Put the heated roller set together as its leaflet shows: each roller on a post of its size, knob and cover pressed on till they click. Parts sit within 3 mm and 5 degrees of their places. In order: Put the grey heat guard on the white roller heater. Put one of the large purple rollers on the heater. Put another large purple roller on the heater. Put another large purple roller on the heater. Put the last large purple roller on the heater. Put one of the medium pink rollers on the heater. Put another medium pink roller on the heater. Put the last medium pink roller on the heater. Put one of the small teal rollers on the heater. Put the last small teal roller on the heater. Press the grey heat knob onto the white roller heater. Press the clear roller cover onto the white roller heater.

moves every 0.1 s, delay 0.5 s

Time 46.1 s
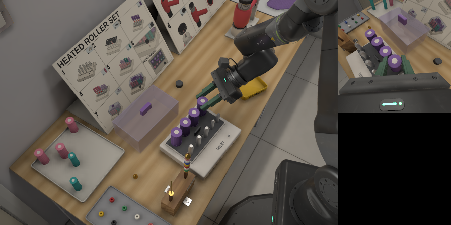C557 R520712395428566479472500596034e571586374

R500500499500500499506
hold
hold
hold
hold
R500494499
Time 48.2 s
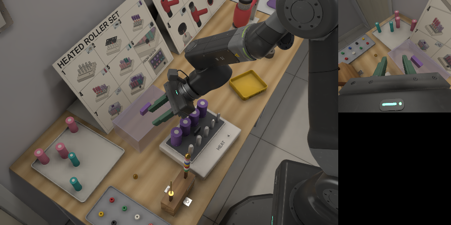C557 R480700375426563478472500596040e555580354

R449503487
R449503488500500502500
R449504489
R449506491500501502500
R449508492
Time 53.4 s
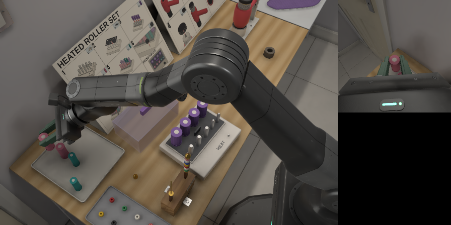C557 R407699357420556480476500597026e519602339

R553496500500503500500
R553498501500503500500
R553499501500503499500
R554500501500503499500
R554502501500503500500
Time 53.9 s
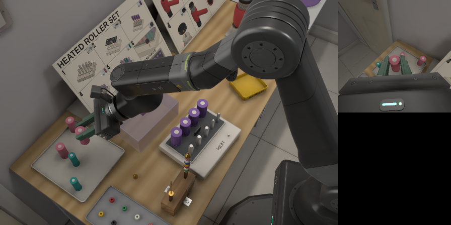C557 R435691358419556486483500599026e537585339

R553503501500503500500
R553504501500503500500
R553506500500504500500
R552508500499504500500
R551511501500503500500
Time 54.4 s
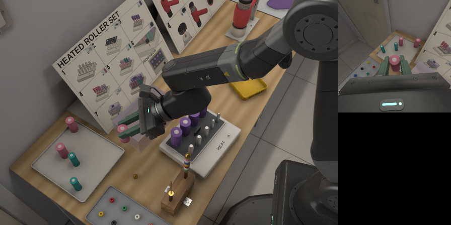C557 R468690358418557492490500599026e557574339

R547513501500503500500
R534513500500503500500
R519512500
R508508500500501499500
hold
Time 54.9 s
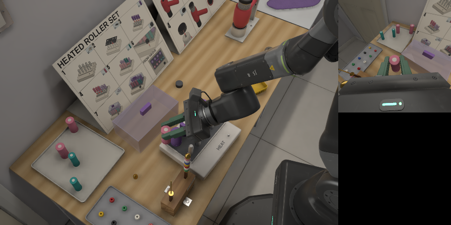C557 R497693359417556497497500600026e570571343

R500500499500500500500
hold
hold
R500505499
R500510499
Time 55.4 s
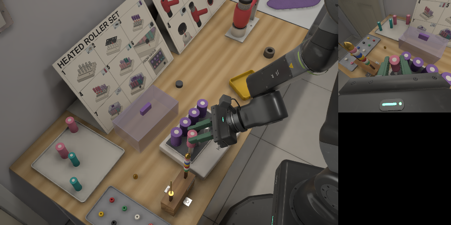C557 R510699359417556500500500600026e571573350

R500513500
R500516500
R500521499
R500523499
R501519500
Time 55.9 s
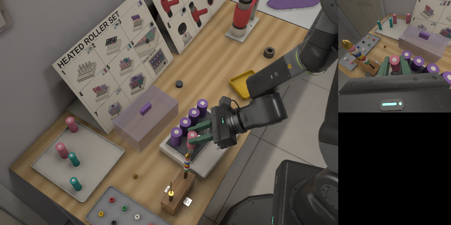C557 R510701359418557500500500600026e570573351

R501512500
R500505499
R500501499
hold
hold
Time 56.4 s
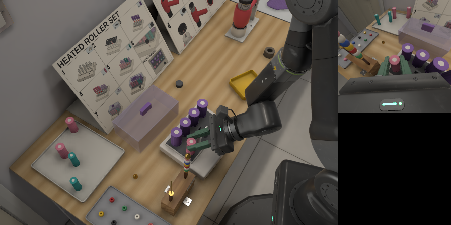C557 R510712359418557500500500600026e562583365

R500500499500500500515
R500500499500500500506
hold
hold
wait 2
R501495499
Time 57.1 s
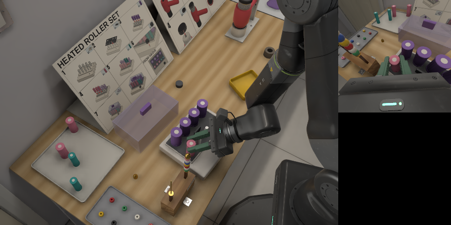C557 R510714359417556500500500600026e560587370

R500487499
R493477499
R480470500500499499500
R467471500500499498500
R457479500500499498500
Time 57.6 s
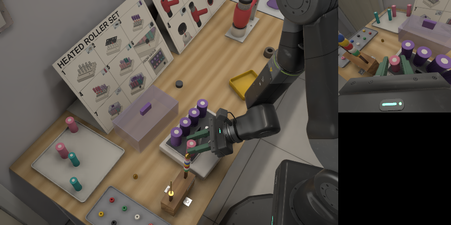C557 R510714359417556500500500600032e560587370

R452488501500499498503
R450494501501499499500
R449498501501499499504
R449500501500499498500
R450502501500499498500
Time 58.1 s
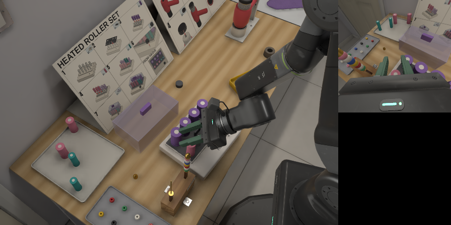C557 R499701359418558499499500600032e563574348

R451504501500498499500
R451506501500498499504
R451507501
R451508501501499499500
R451509502501499498500
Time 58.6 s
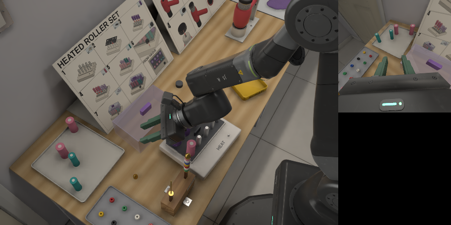C557 R473699360420560498497500600036e553577343

R452511502500499498500
R452512501500499499500
R453515501501499499500
R455518501501499498500
R464518501
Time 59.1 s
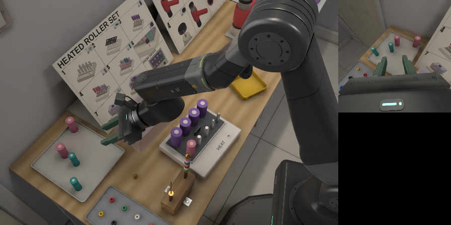C557 R445703361422562495494500600040e536586341

R478516501500500500500
R491511501500500500500
hold
R501500500
hold
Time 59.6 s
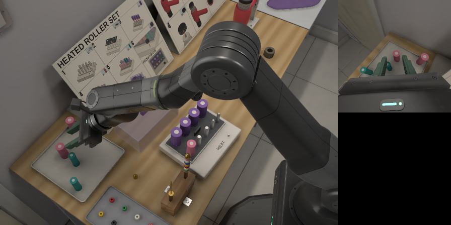C557 R417711362425565493491500600040e519602338

hold
R499503500
R497508500
R495514500
R494516499
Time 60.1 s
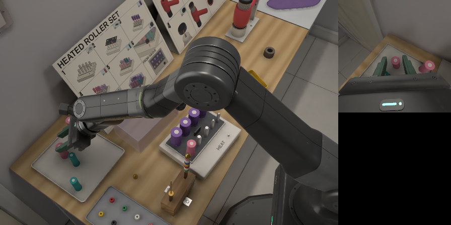C557 R411716362425566493491500600040e514608338

R495513499
R498510499
R500504500
R501501500
hold
R501499500500500500460
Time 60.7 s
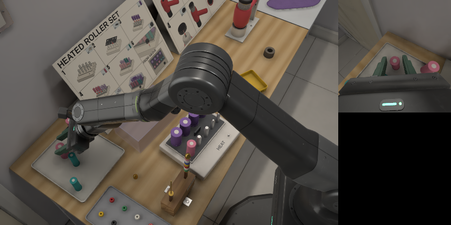C557 R408722362425566493491500600040e510614339

hold
hold
hold
hold
hold
R501498499
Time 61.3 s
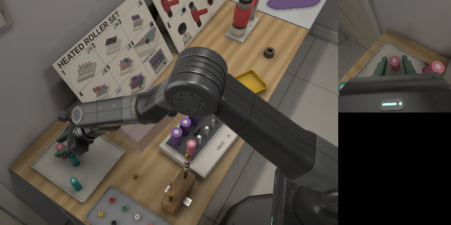C557 R408724362425566493491500600040e509615340

R501490500
R503479501
R513467504500499500500
R525460509500498500500
R535462512500497500500
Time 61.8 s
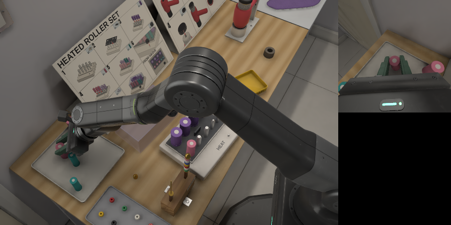C557 R408724362425566493491500600026e509615340

R541468512500497500500
R546472511500497500500
R549475511500497500500
R550479510500497500500
R551481508500497499500
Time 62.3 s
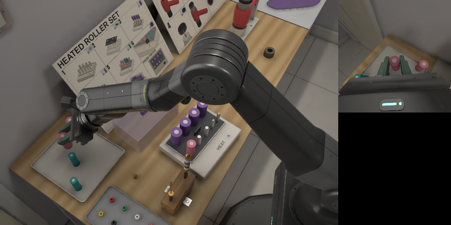C557 R415709365425565492489500599026e516605339

R552483506500497499500
R553485504500497500500
R554487503500497500500
R555489502499497499500
R555491500499497499500
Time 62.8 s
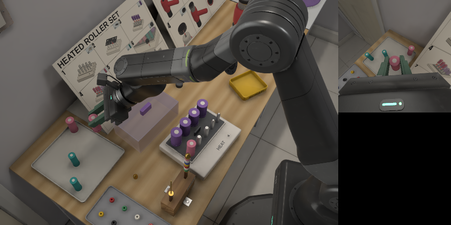C557 R441695371425565488484500599026e536587343

R555493498500497500500
R555496495500496500500
R555499493500496500500
R554503492500497500500
R553508491500497499500
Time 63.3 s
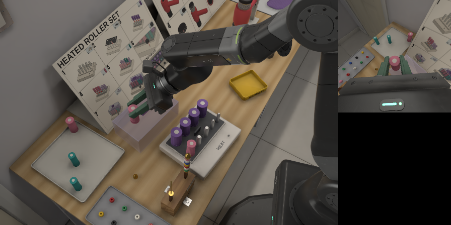C557 R474687373426566484479500598026e559574342

R549518489500496499500
R542526489
R526527492500498500500
R512522496
R504512498
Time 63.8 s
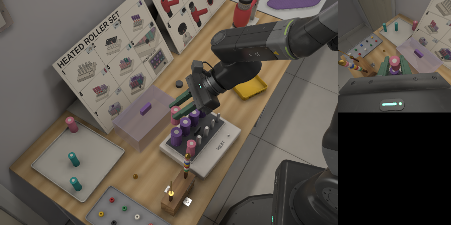C557 R501687370427565480473500596026e572569340

R501503499
hold
R500500499
hold
hold
